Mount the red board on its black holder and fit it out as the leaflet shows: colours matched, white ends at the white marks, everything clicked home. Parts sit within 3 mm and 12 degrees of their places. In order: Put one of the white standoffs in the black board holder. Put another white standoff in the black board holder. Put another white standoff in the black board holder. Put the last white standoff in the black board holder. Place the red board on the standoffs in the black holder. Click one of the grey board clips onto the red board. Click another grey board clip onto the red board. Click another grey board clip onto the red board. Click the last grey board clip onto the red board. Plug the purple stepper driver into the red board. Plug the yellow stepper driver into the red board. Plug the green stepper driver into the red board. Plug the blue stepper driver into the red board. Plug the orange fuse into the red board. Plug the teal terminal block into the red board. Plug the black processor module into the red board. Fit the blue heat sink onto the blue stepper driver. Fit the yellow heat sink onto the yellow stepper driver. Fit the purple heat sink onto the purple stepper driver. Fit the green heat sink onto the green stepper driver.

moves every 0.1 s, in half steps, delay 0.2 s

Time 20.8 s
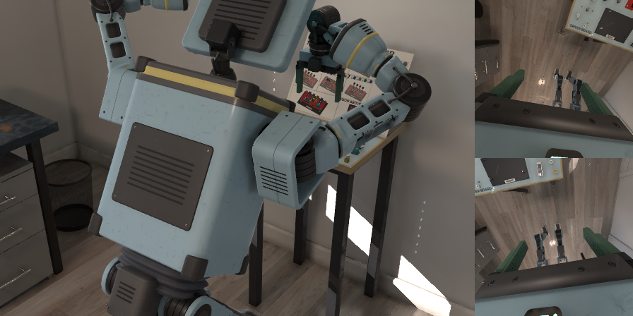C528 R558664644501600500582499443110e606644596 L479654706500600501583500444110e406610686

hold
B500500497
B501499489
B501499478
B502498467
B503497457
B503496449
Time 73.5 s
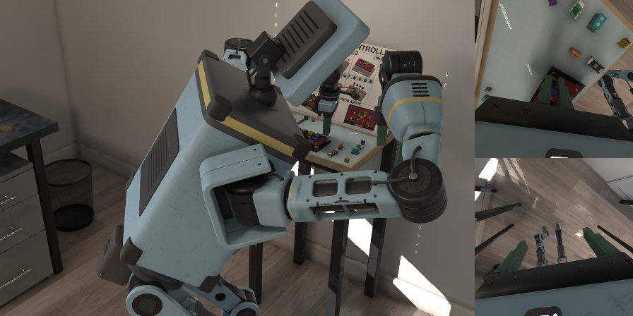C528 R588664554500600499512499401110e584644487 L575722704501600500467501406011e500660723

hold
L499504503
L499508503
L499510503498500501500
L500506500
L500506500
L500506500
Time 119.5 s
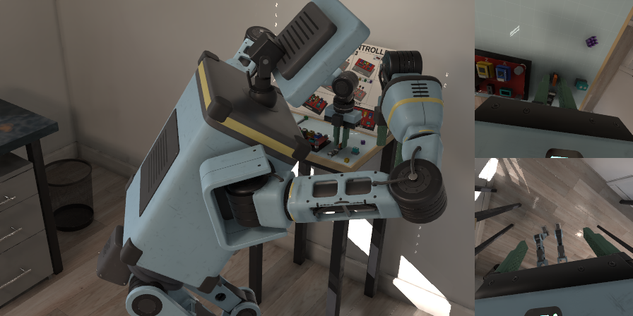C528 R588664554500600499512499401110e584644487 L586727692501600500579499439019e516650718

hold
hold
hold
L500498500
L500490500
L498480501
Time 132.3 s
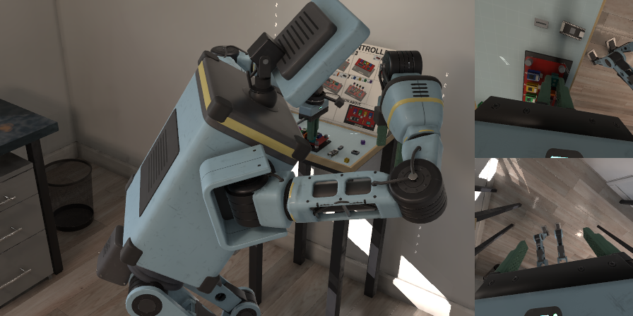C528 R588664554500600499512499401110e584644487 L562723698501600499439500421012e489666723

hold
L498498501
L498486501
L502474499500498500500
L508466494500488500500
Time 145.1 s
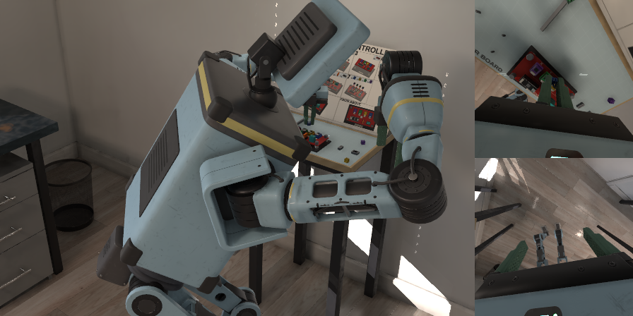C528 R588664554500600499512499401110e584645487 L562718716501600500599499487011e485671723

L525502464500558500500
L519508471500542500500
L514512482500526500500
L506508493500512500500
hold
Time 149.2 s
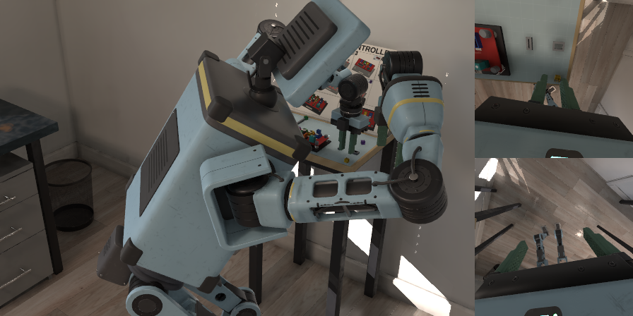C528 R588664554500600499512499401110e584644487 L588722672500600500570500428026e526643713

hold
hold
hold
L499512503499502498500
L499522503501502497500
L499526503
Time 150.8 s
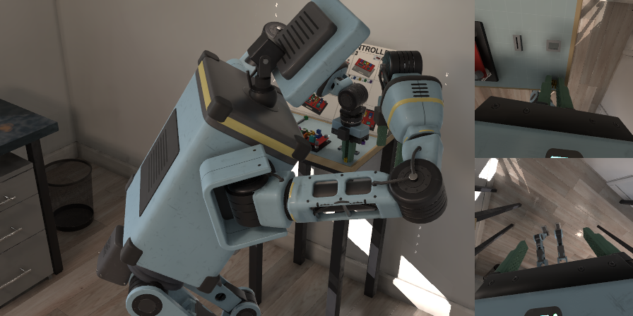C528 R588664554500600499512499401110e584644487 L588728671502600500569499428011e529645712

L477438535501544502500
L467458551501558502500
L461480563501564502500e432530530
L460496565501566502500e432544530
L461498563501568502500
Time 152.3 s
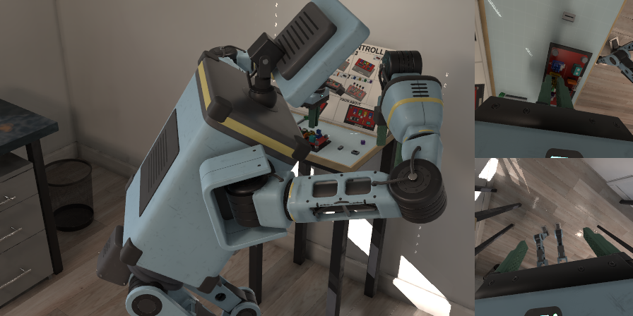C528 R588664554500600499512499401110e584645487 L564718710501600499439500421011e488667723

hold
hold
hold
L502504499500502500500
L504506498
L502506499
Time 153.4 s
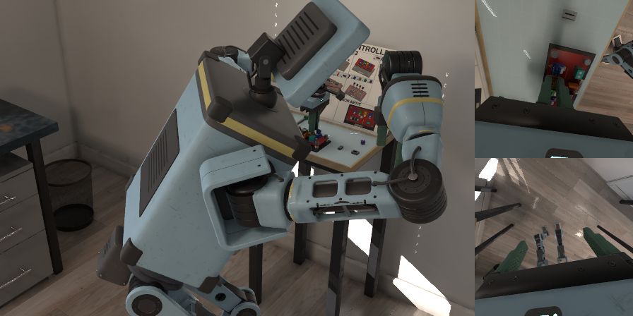C528 R588664554500600499512499401110e584645487 L564721709500600500438500421011e489667723

hold
L500502500
L502498499
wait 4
L502500499499500498514
L502500499499500498507
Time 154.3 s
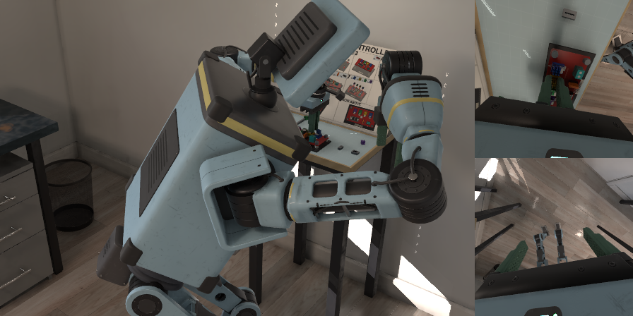C528 R588664554500600499512499401110e584645487 L564721709500600500438500421011e489667723

hold
hold
L500498500
L500486500
L503474501
L518466496500494500500
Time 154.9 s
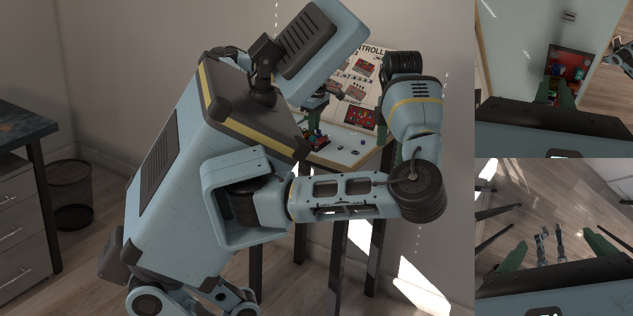C528 R588664554500600499512499401110e584645487 L565721709501600500438500421018e489667723

L539470493500482500500
L567488488500466500500
L589510482500452500500e595430486
L600520481500444500500e606438476
L603524480500440500508e609454468
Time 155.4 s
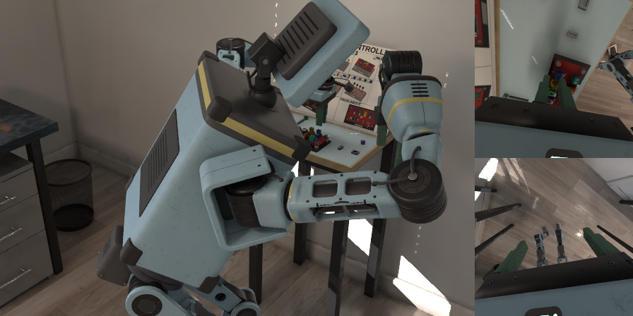C528 R588663554500600499512499401110e584645487 L573715708501600500449500414018e497658723

L601524481499442498500
L595524481501448497500
L575524486501460497500
L549524490499476498500
L523516498
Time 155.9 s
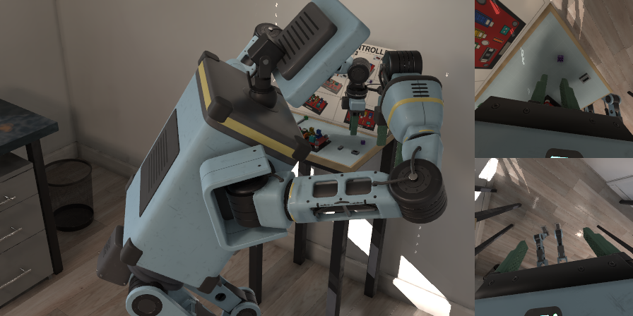C528 R588664554500600499512499401110e584645487 L599720703500600500499500400026e526646714

hold
L500500500502500499500
hold
L500500500
hold
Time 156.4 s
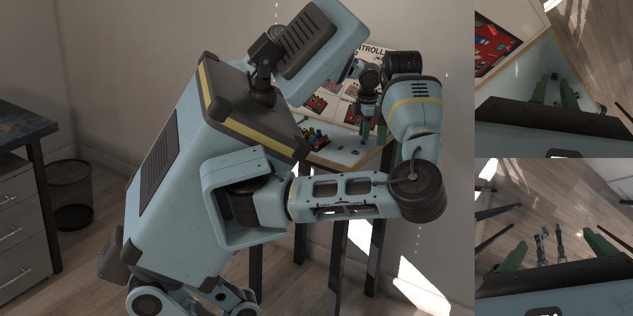C528 R588664554500600499512499401110e584645487 L606724701501600500510500400026e533647710

hold
hold
L500510500500498500500
L498520501498498501500
L498524501
L500520500
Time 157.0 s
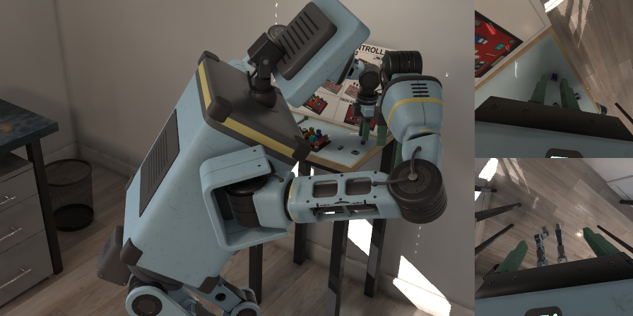C528 R588664554500600499512499401110e584645487 L606725701501600500510500401026e533647710

L500512500
L500504500500500500480
hold
hold
hold
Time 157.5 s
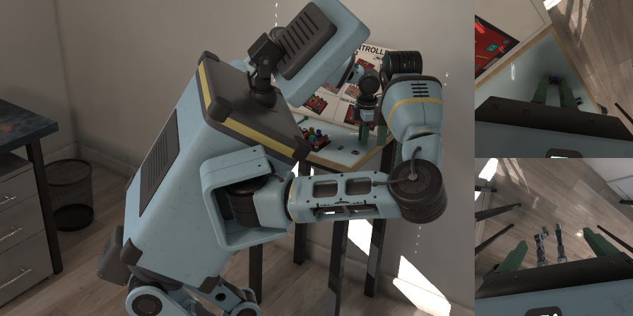C528 R588664554500600499512499401110e584645487 L606728701501600500511500401015e534648710

L499498498
L499482498
L498460501500498500500
L481440507500490500500
L459436515500480500500
L433456523500470500500
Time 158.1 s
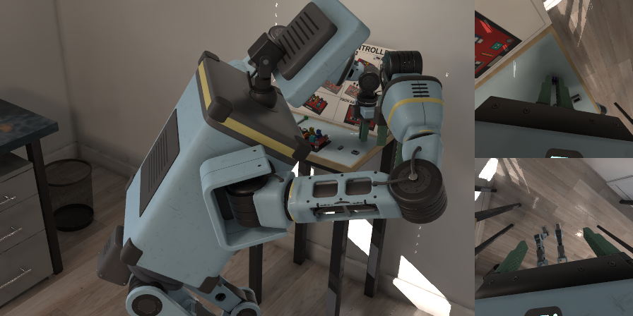C528 R588664554500600499512499401110e584645487 L606724701501600500511499401011e533647711

L414482528501464502500
L405498532501458502500
L403500533500456500500e395556536
L402502531498456501500
L402502531499456503500
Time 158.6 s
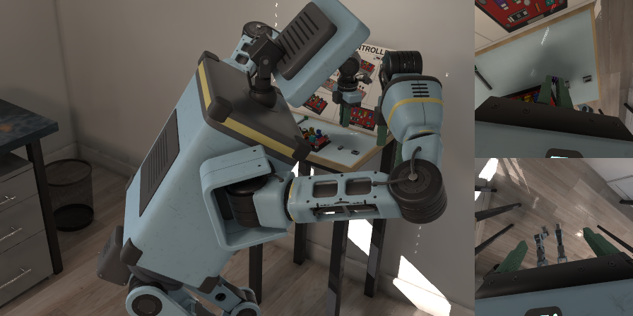C528 R588664554500600499512499401110e584645487 L587715708501600500539500408011e512647719

L404502530501458502500
L406502531501460502500
L416508529501468502500
L433514523501476502500
L459520513501484502500
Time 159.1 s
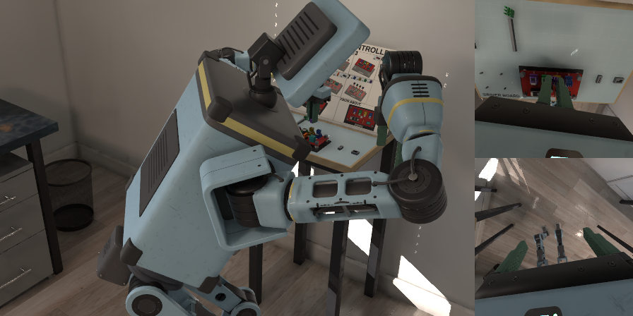C528 R588664554500600499512499401110e584645487 L561715716502600500571499430011e485672723

L483522506
L496516502
hold
hold
hold
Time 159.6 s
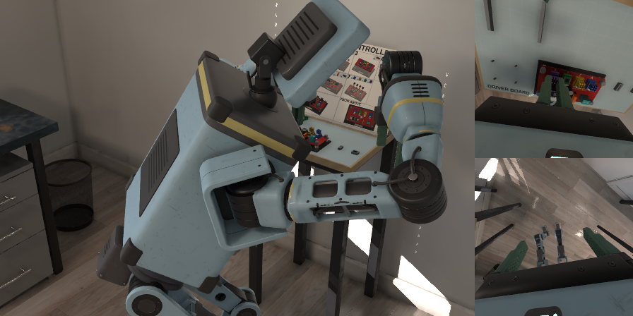C528 R588664554500600499512499401110e584645487 L552720719501600500579499439011e477684720

hold
L501504502498500501500
L501506502496498500500
L500506500
L500506500500500500500
L500508500e498494501
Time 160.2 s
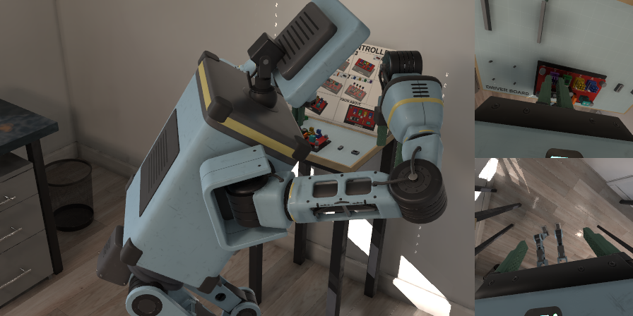C528 R588664554500600499512499401110e584645487 L552721719501600498580498440011e477684720

L500510500
hold
hold
L500504500
L500498500
hold
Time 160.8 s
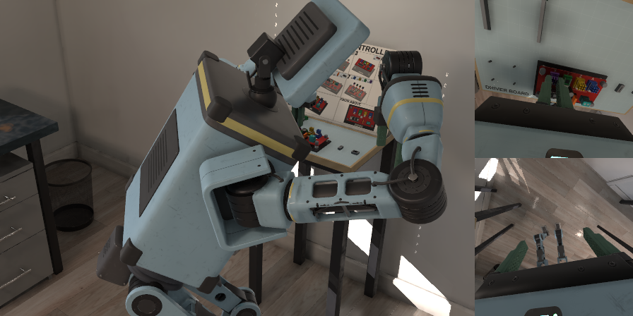C528 R588664554500600499512499401110e584645487 L552721719501600499580499440011e476683720

hold
hold
hold
L500500500500500500514
L500500500500500500507
hold
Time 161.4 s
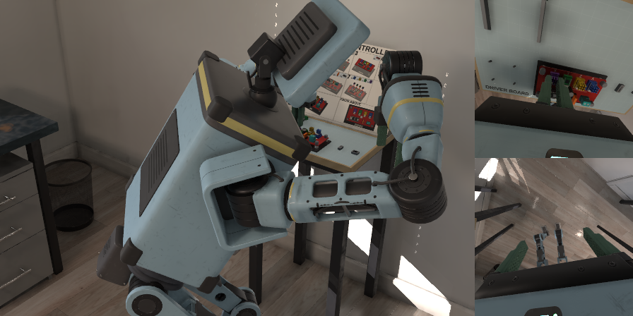C528 R588664554500600499512499401110e584644487 L552721719501600499580499440016e476683720

hold
hold
L500490500
L502478504
L507472514500504500500
L512476530500508500500
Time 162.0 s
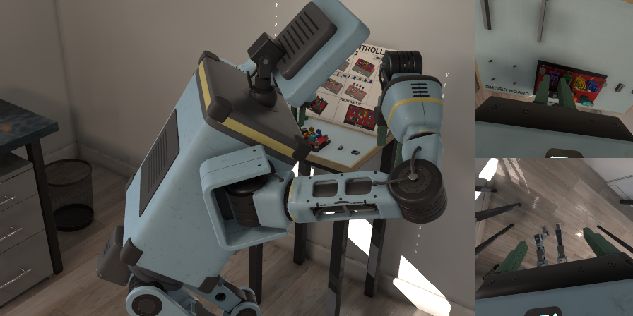C528 R588664554500600499512499401110e584644487 L552720719501600499580499440018e476683720

L520492552500514500500
L527510571500520500500
L529518579502524499500
L530520581502526499503
L529520579502526499500
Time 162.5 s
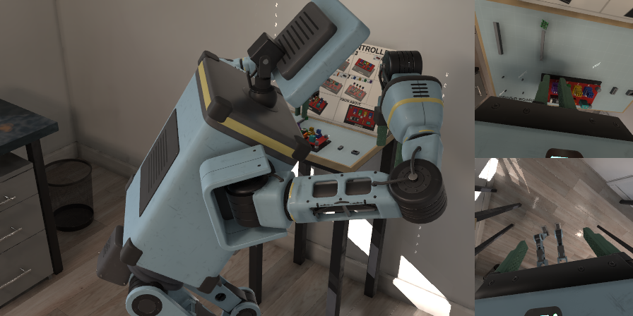C528 R588664554500600499512499401110e584644487 L556717730501600498573499432018e481677722

L526522574502524499495
L519522555502516499500
L512520534502508499500
L506512517502504499500
hold
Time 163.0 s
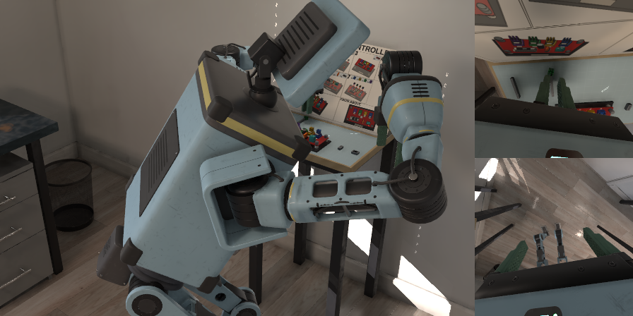C528 R588664554500600499512499401110e584644487 L563722749501600499557499418016e490665723

hold
hold
hold
L499512498500498500500
L496524495
L496526497499498503500
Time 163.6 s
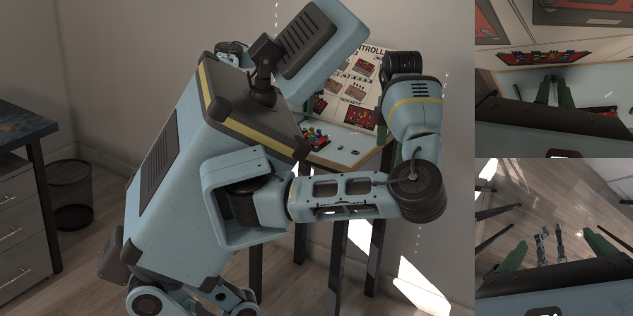C528 R588664554500600499512499401110e584644487 L564724751501600500556499417016e492663723

L497520499
L500512500
L500506500499500498491
hold
L500500500
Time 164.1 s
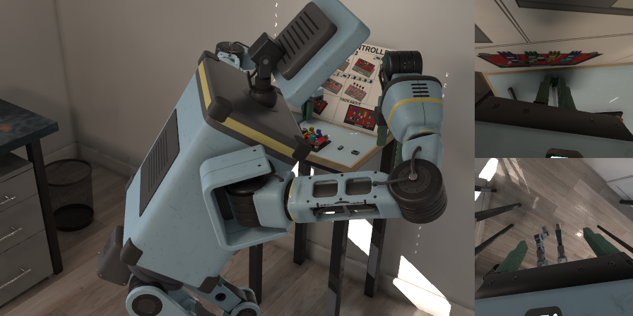C528 R588664554500600499512499401110e584644487 L564729750500600499557499418016e492663723

hold
hold
L500492500
L500482500
L501460497501494502500
L500446491501482502500
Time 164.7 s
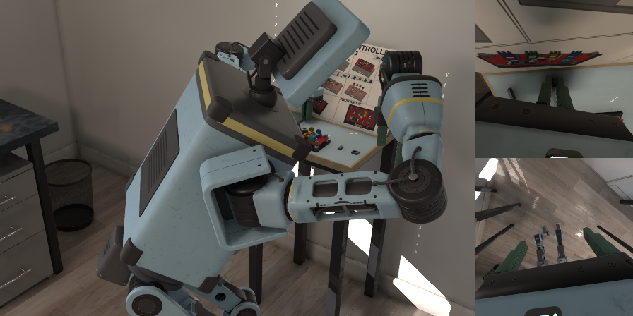C528 R588664554500600499512499401110e584645487 L564729750501600499557499418011e492664723

L496450478500462500500
L492468464500444500500
L491482458500434500500
L492492455500432500500
L492496455500432500500
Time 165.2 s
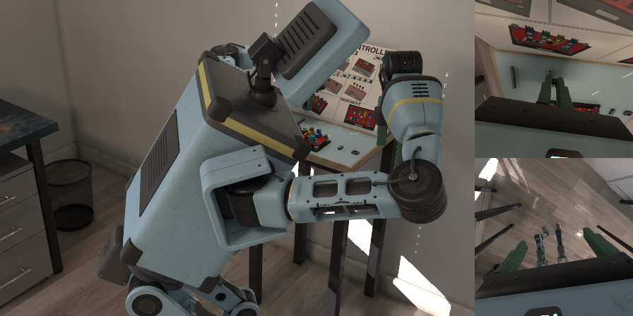C528 R588664554500600499512499401110e584645487 L563718746501600499577499436011e489666723

L493498457500432500500
L494498459500432500500e488510499
L494500459500432500500
L491500458498432501500
L491498458498430501500
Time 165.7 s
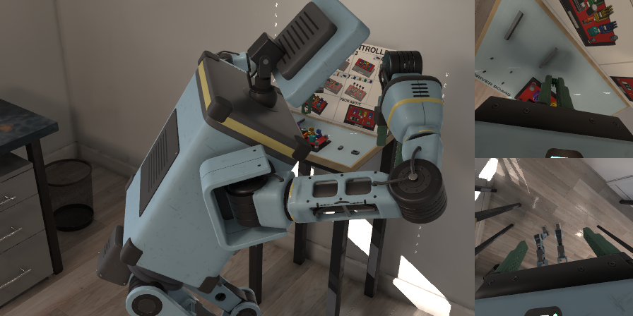C528 R588664554500600499512499401110e584644487 L561716734501600500600499494011e485672723

L493498457500432500500
L492500455500432500500
L490504451500432500500
L490508451500436500500
L494516465500456500500
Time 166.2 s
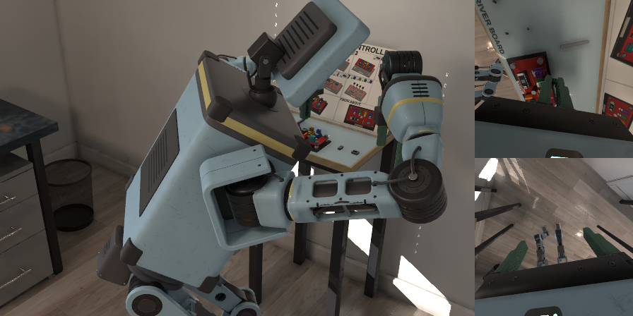C528 R588664554500600499512499401110e584644487 L558716723501600500584499554011e482676722

L497524484498480501500
L498518496498494501500
hold
hold
hold
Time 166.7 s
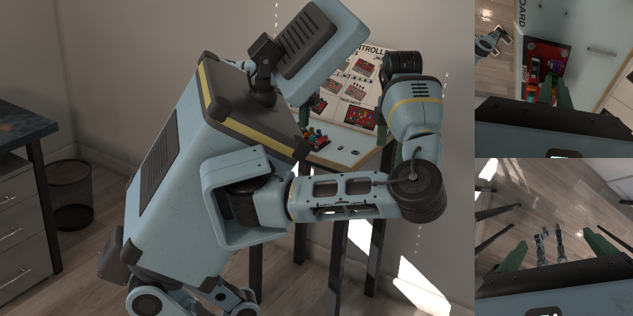C528 R588664554500600499512499401110e584644487 L557720715501600500562500579011e481678722

hold
L503504501499498498500
L504506500501498497500
L502506499
L500504500
L500506500
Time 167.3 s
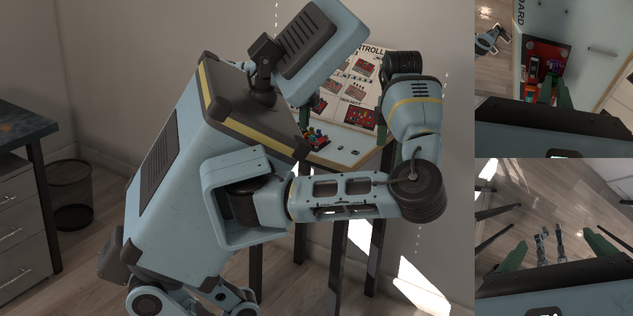C528 R588664554500600499512499401110e584644487 L557721715502600500561499579011e481679722

L500508500
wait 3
L500502500
L500500500
L500498500
hold
hold
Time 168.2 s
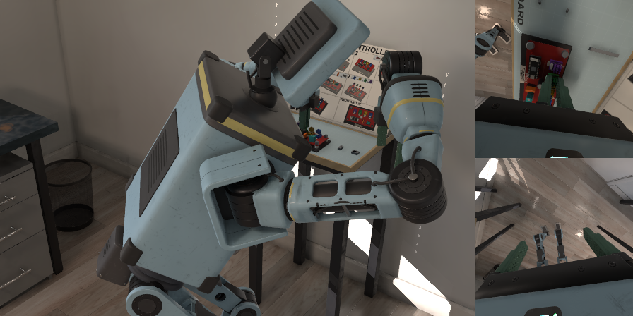C528 R588664554500600499512499401110e584644487 L557722715502600500561499579011e481679721

L502500499
L502502499500500500514
L500500500500500500505
hold
hold
L500498500
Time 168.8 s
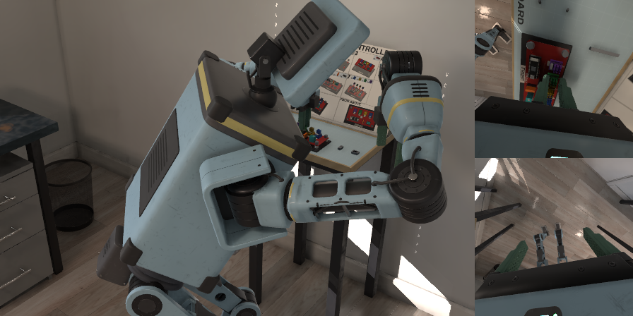C528 R588664554500600499512499401110e584644487 L557722715502600500561499579016e481679722

L500488500
L500474500500504500500
L497464493500522500500
L492462484500542500500
L492464477500556500500
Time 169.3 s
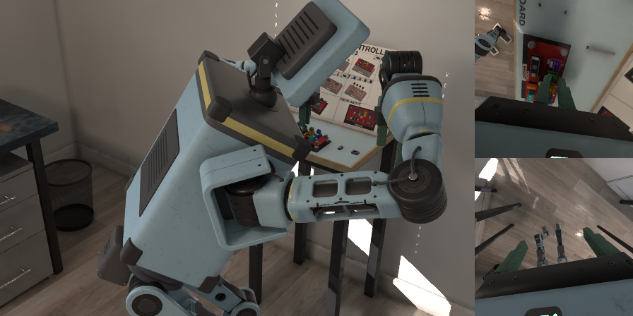C528 R588664554500600499512499401110e584644487 L557718715502600500563499577016e481678722

L491468476501564502500
L490470478501566502500e499486503
L491470480498564501540e501488502
L490472478498564501540
L491472480500566500540
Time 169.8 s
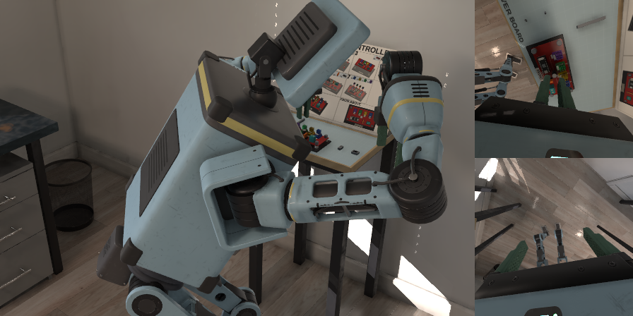C528 R588664554500600499512499401110e584645487 L555709709502600501594498533019e481677722

L490472478500566500540
L490472478501564502540
L492472477501564502540
L491470476500564500540
L490476478500554500540
